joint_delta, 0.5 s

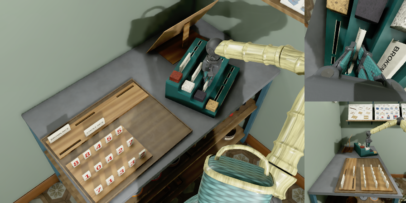R joints 151 51 14 99 -58 -66 78, 727 -515 93, 0 0 -100, 87 49 0, 8. Torso joints 499. Base. Camera -47 293 1337, 52 -31 -80, -52 -85 0

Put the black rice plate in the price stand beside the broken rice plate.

R499501501499502499498517 B500500500
